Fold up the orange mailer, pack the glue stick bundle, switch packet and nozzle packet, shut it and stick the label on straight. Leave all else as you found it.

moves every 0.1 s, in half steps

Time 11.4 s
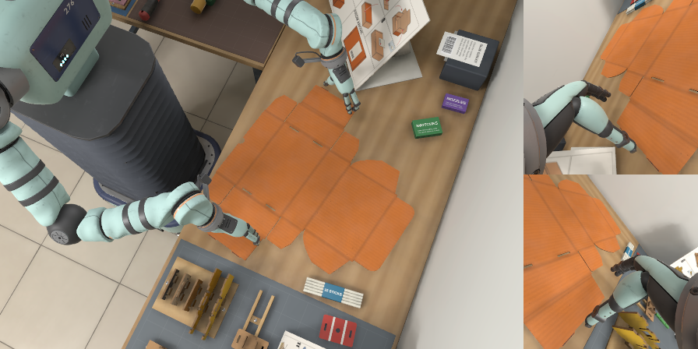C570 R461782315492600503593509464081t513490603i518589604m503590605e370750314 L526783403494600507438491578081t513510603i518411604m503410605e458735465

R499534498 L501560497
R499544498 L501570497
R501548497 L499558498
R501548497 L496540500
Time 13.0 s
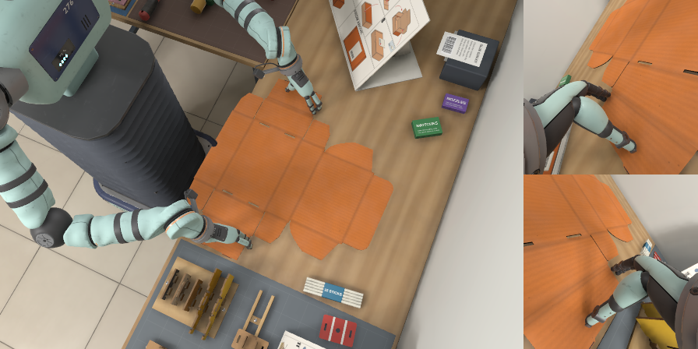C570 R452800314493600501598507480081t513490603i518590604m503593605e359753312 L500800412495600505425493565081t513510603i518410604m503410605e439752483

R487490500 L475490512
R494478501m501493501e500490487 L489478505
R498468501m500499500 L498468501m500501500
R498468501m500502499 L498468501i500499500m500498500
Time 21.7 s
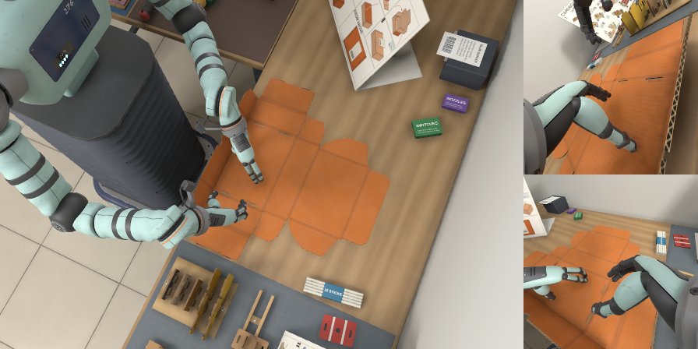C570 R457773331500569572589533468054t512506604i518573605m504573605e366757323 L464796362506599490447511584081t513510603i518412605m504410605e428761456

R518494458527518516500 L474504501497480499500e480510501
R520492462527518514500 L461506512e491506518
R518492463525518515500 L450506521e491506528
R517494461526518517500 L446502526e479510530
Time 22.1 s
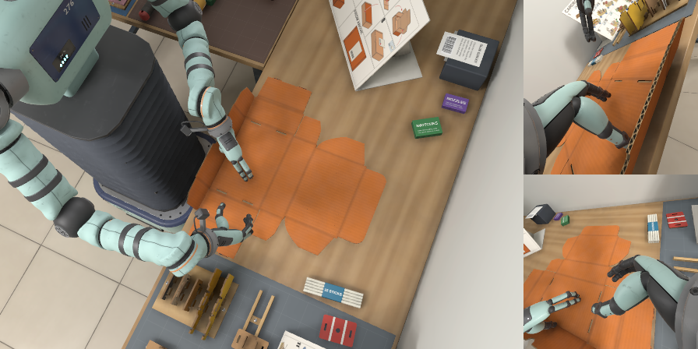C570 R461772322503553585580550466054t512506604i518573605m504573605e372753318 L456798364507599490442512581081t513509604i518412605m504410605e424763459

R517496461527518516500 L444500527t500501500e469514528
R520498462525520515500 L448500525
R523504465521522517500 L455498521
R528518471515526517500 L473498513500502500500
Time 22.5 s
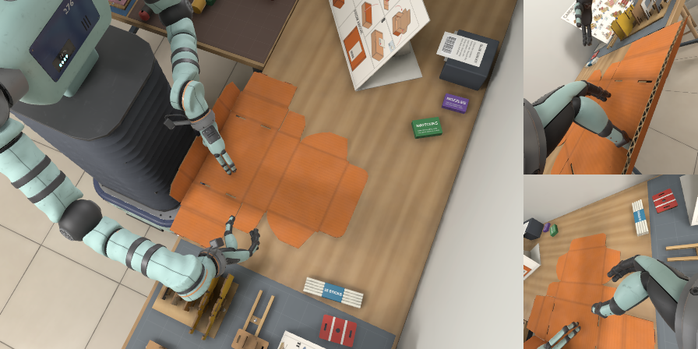C570 R466772315510538592569564466054t512506604i518573605m504573605e378747315 L446798369507599490442512581081t512510603i518412605m504410605e417766465

R532534478504530518500 Lt501501500
R535548490492530515500 Lt501502500
R534554502481528511500
R528548507480524509500
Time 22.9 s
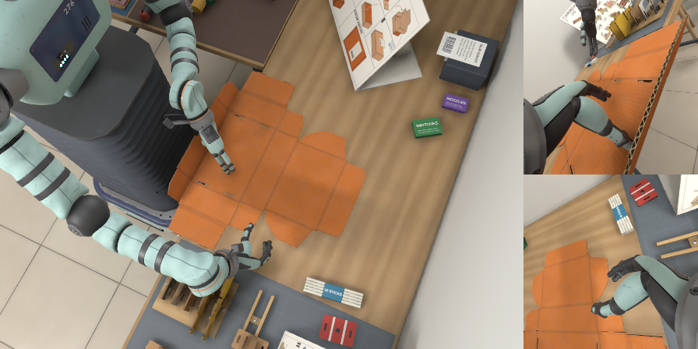C570 R475783312526544586550570449054t512506604i518573605m504573605e383745317 L445798369507599490443512581081t513511603i518412605m504410605e416766465

R519534507483518506500
R510518506
hold
R499498503498502501500 Lt500499500
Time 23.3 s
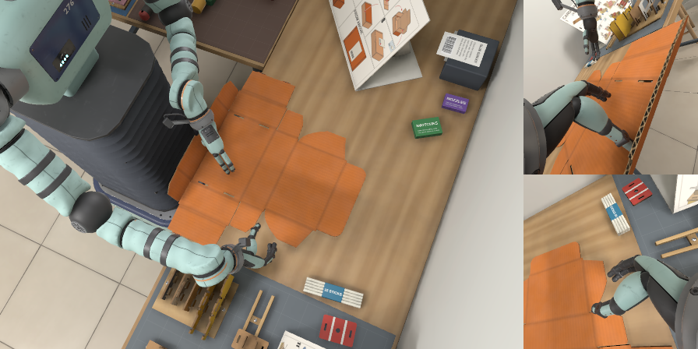C570 R477787312530549582546568443054t512506604i518573605m504573605e384746319 L445798369507599490443512581081t513511603i518412605m504410605e416766465

hold
R498496501
L500496504
L508498521503500501500
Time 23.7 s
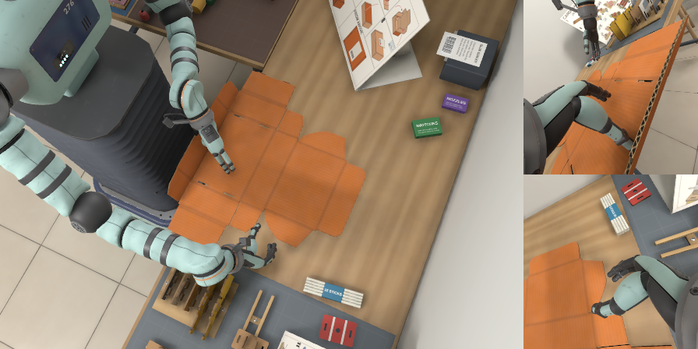C570 R477787312530549582545568442054t512506604i518573605m504573605e384746319 L445798370507599490443512581081t513510603i518412605m504410605e416766466

L518502538505500502500
R499496503 L523504549506500504500
L524504551507502506500
L515506537
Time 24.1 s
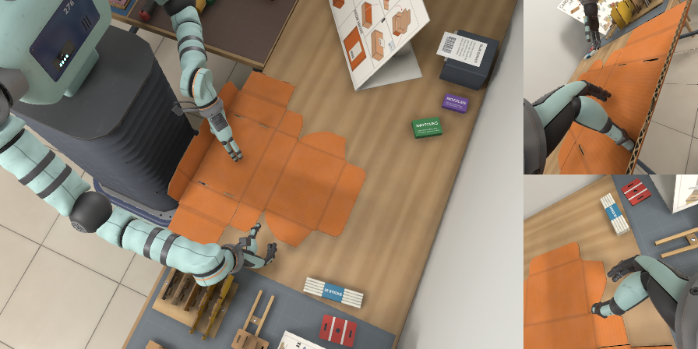C570 R477787312530549582545568442054t512506604i518573605m504573605e384746319 L450799380504600495444506582081t513510603i518412605m504410605e419765473

L507508519502500499500
L500506509498500490500
L495500504491500480500t500501500
L492498506487500473500
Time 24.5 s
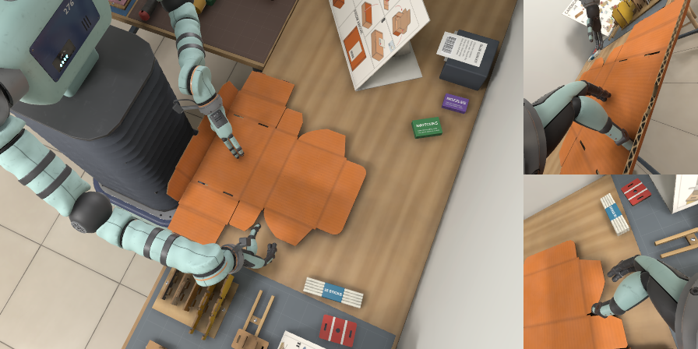C570 R477787312530549582545568442054t512506604i518573605m504573605e384746319 L451800381513599491445515582081t513510603i518412605m504410605e417765476

R498496505 L490498507485500469500
R501498515502500499500 L491498504487500473500
R502498528507502497500 L493498503491500480500
R509498538514502493500 L496500502495500489500t500501499
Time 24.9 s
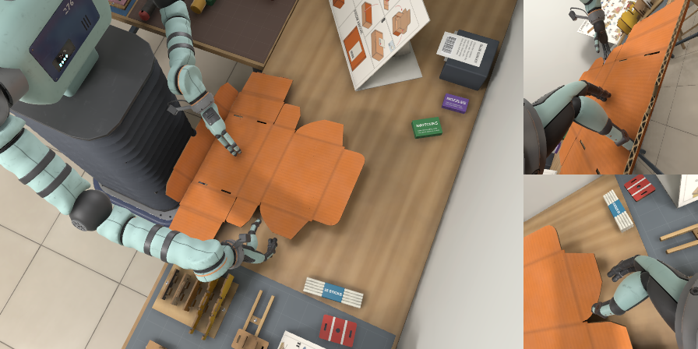C570 R478787316532546583546569445054t512506604i518573605m504573605e383747320 L450800382529594484448530580081t512510603i518412605m504410605e411766481

R516498543522500490500 L498500501
R520500546527500487500
R521500548527500487500 Lt500502499
R516498539521500488500 Lt500503498
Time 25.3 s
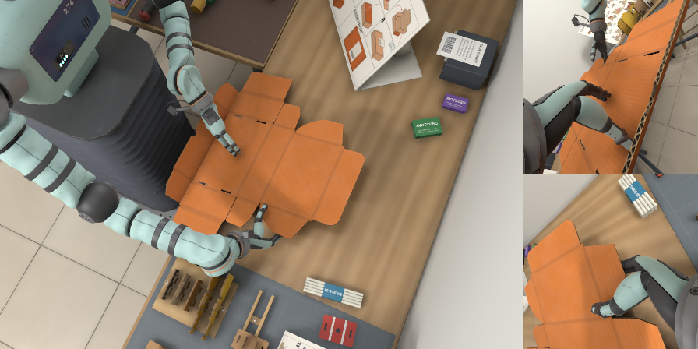C570 R482787326534526590553574459054t512506604i518573605m504573605e386748325 L450800382530594483448531580081t513510603i518412605m504410605e410766481

R511496528514500491500 Lt500505498
R503496516507500497500 L501500502502500504500t500504498e515496499
R498494505 L503498501506500513500t500503499
R496494502499500498500 L505498497509500520500
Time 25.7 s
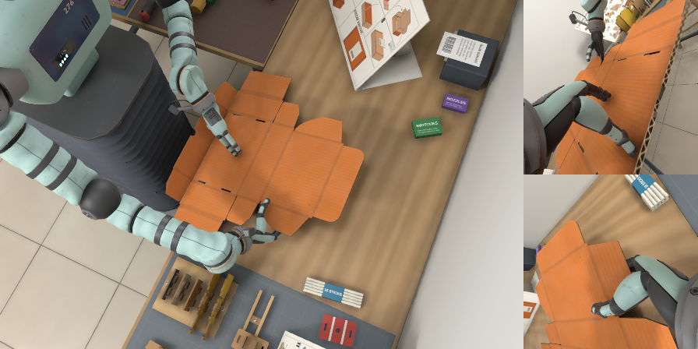C570 R483787329535521591555575462054t512506604i518573605m504573605e387748327 L450800382524596486447525581081t512515601i518412605m504410605e413765480

R496494502 L505500496512500525500t500499501
R496494502499498498500 L503504496516500528500t500497502
R498492501498498496500 L503504496517500527500
R498492501 L502504495516500524500t500497502m500502501
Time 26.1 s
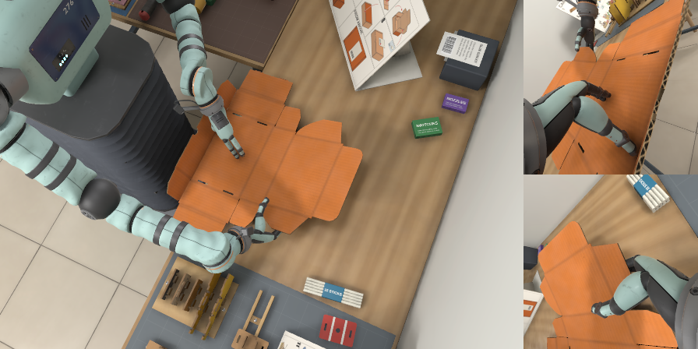C570 R483786329535521591557573462054t512506604i518573605m504573605e387749327 L451801381505600497443505582081t512513602i518412605m503409604e418765475

R496490502498500496500 L500506496512500516500
R490482502496498491500i500499500 L499506498507500510500
R483470506495496485500e468518493 L498506501m502502501
R472458511493494477500e453528494 Lm502502502
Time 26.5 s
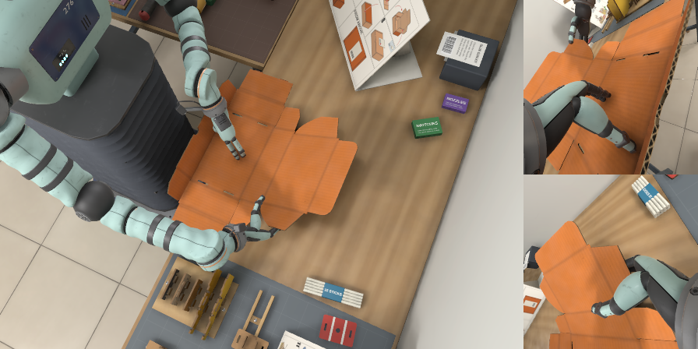C570 R480782330535521591563567461055t512506604i517574605m504573605e382751327 L451801381500600500443500582081t513511603i518412605m502409604e420764472

R463452515492492469500i501498500 Lm502502502
R456452519493492466500i501497500 Lm502503502
R450456521492492464500 Lm503503502
R448462525488494466500i500496500
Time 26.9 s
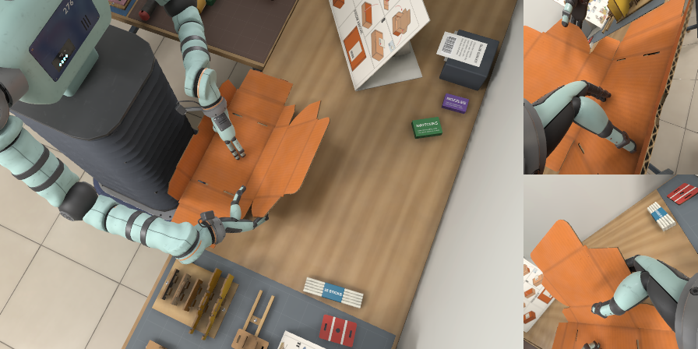C570 R472773333535519592578548460055t512506604i518574605m504573605e369759330 L451800381500600500443500582081t513511603i518412605m502410605e420764472

R444468527485494467500e435528517
R440476528482494471500e430522511
R439482531480496472500e431520522
R438488532480496472500e430518529 Lm503503502
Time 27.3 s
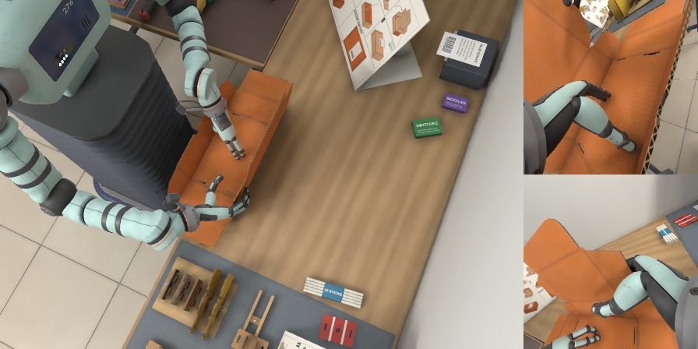C570 R458768340538525589588520457054t512506604i518572605m504573605e354765334 L451800381500600500443500582081t513511603i518412605m503410605e420764472

R438496532480496472500e426514522
R438506532480498472500e428512530
R437512530479498470500m500498500e430510544 Lm503504501
R439520529479498470500e431502537
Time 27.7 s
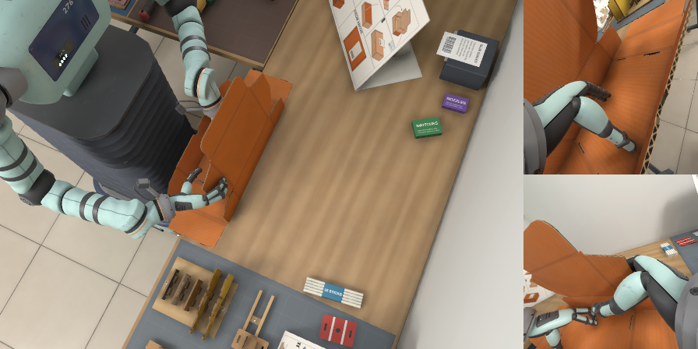C570 R444770347544531585590493457054t512506604i518571605m504574605e337768342 L451800381500600500443501582081t513511603i518412605m503410605e420764472

R443526529481500474500e435498531
R454526524483500479500e447496523 Lm503504501
R467520515488500484500i500501500m499497499e464496513
R482510509493498490500i500502500e481496502
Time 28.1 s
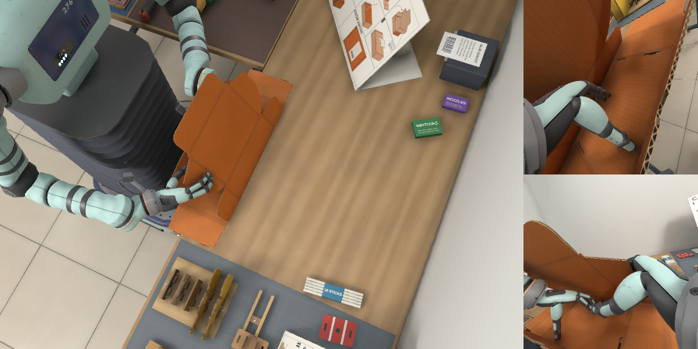C570 R435775351549533581587475458055t512506604i518572605m503575605e325767347 L451800381500600500443501582081t513511603i518412605m503410605e420764472

Rm500496499
Ri500501500m500495500
Rm500494500 Lm503504502
R500498500501500502500
R511492495505500506500m500493500
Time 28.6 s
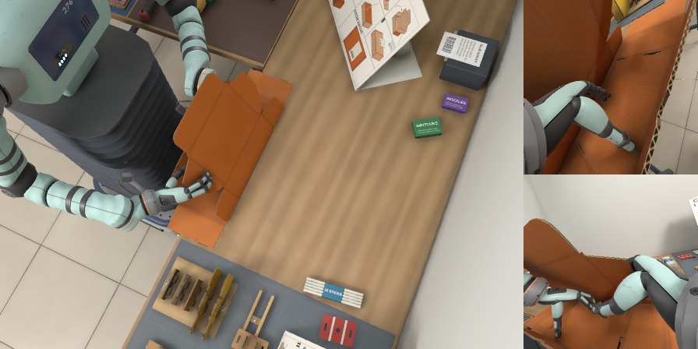C570 R435775351549533581587474458055t512506604i518573605m503575605e325767347 L451800381500600500443501582081t513511603i518412605m504410605e420764472

R525484488510500513500 Lm503504502
R540476481517498521500
R550474474519498526500 Lm502505502
R554476470520500528500m500499500
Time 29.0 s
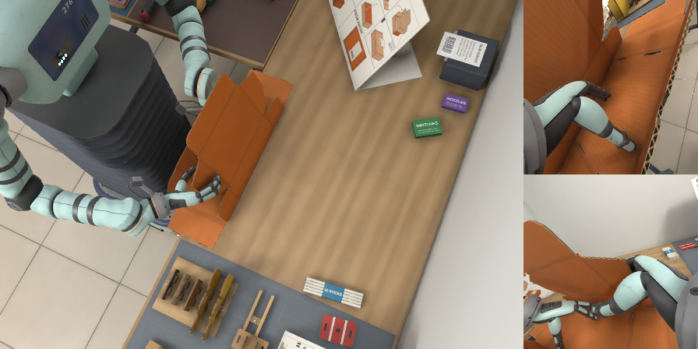C570 R442772348544531584590488458053t512506604i518573605m503569605e332766336 L451800381500600500443501582081t513511603i518412605m504410605e420764472

R555480467522502527500
R556486464521502525500m500501500e564484454
R554492461519502526500e563482457
R548500453520502528500m500502500e561476456
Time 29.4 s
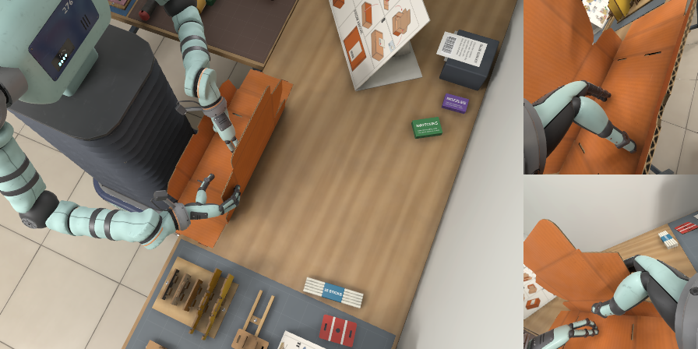C570 R455769340538524589589517458053t512506604i518573605m503570605e346762325 L451800381500600499443501582081t513511603i518412605m504410605e420764472

R544506444520502528500
R536512432514504529500m500502500
R527516425507504530500
R513520434501504526500
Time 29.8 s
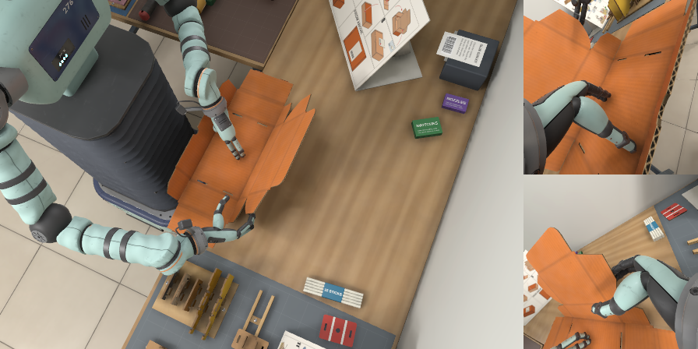C570 R463771325534521592582541460054t512506604i518573605m503572605e358755314 L451800381500600499443501582081t513511603i518412605m504410605e420764472

R498526450492500521500
R485538478483492515500
R474550501477486511500 Lm501504501
R466554512472482507500
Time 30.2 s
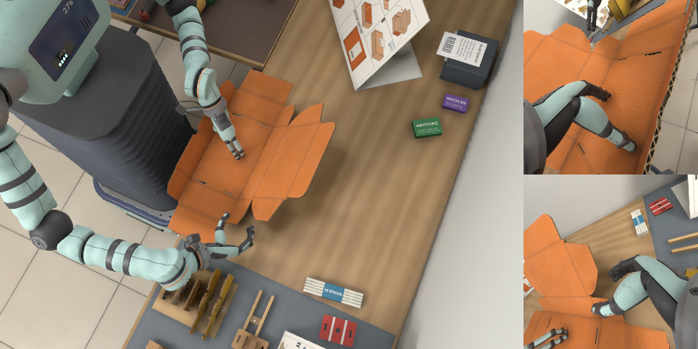C570 R461781319526535590579547459054t512506604i518573605m503572605e360751311 L451800381500600500443501582081t513511603i518412605m504410605e420764472

R465554515472482507500
R471544514477484507500
R481530511482488504500
R490516507
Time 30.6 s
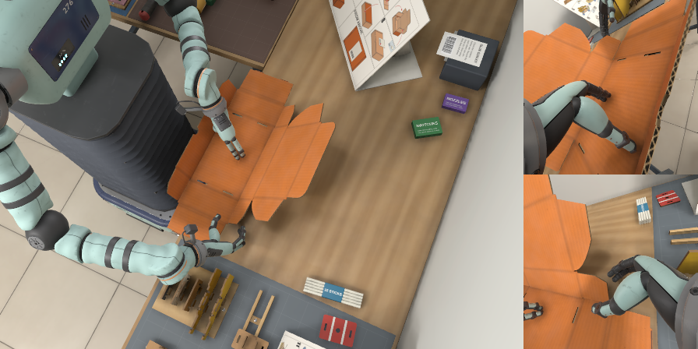C570 R455791321515550585581543461054t512506604i518573605m503572605e357752311 L451800381500600500443501582081t513511603i518412605m503410605e420764472

hold
hold
Lm502504501
hold
hold
Lm502504502
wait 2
R502498519500498500500
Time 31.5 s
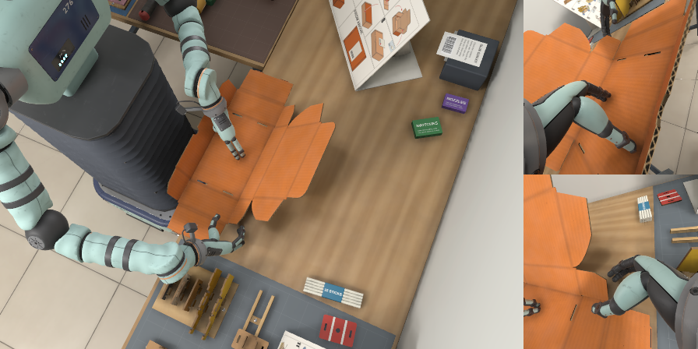C570 R454792322514552585582542461054t512506604i518573605m503572605e357752311 L451800381500600500443500582081t513511603i518412605m503410605e420764472

R503498534
R486488536500498500500
R466476536
R458468547e453510504
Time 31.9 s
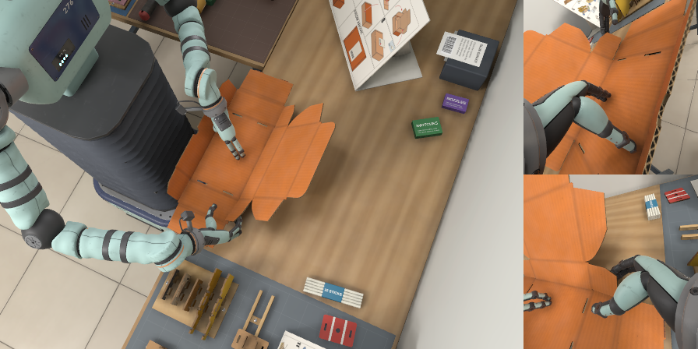C570 R451790329513552584582542462055t512506604i518574605m503572605e352754312 L451800381500600500443501582081t513511603i518412605m503410605e420764472

R460468561i500498500
R476478571496498497500
R494490571493496494500
R508498563485494492500i500497500
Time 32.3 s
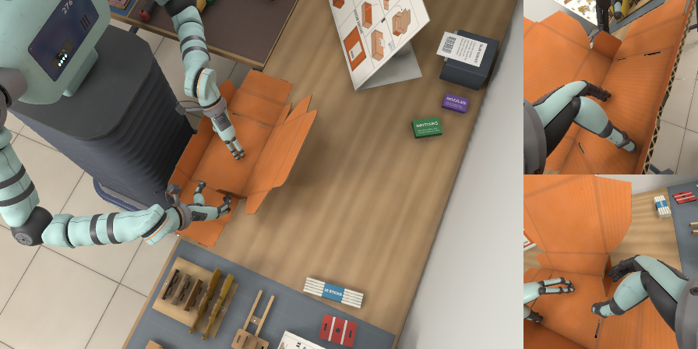C570 R445786343513555583583539461054t512506604i518574605m503572605e346757315 L451800381500600500443500582081t513511603i518412605m503410605e420764472

R516504552478494486500
R522510542473494484500
R526516536470494483500
R529520528470494483500i500500501
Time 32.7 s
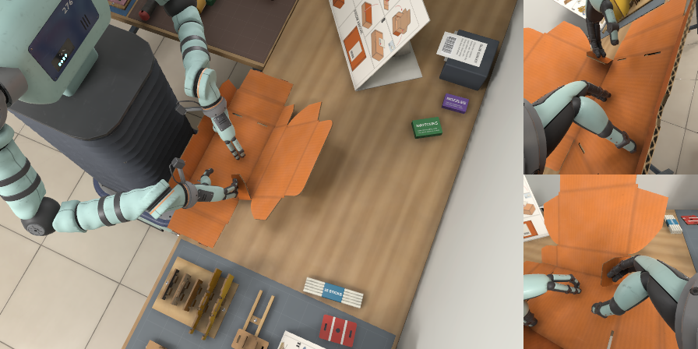C570 R450789353517568571589521459053t512506604i518571605m503573605e349761322 L451800381500600500443501582081t513511603i518412605m503410605e420764472

R531524523473496484500i500501501
R526522517476498487500 Lm502505502
R518514509481500489500i500501500
R509508505490500494500
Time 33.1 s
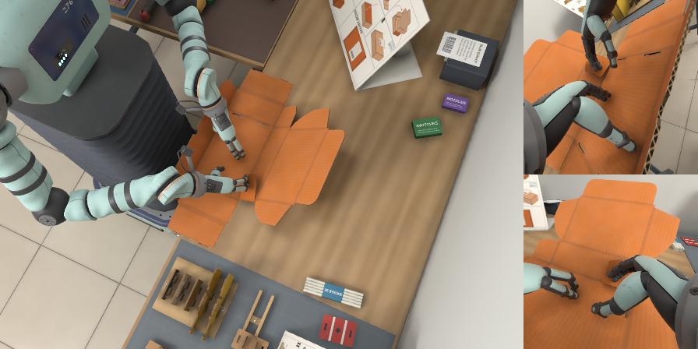C570 R456794356523578558591505458053t512506604i518572606m503572605e352763328 L451800381500600500443501582081t513511603i518412605m503410605e420764472

R503502501
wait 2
Lm502505501
hold
R496494497504500503500m500502501
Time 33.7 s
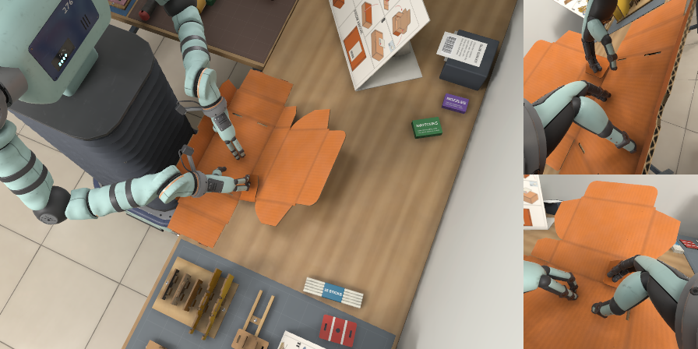C570 R457794356523579557591504458053t512506604i518572606m503572605e352763329 L451800381500600500443501582081t513511603i518412605m504410605e420764472

R489484490510502506500
R481474483519502511500
R474468477527502514500
R470466470532504516500
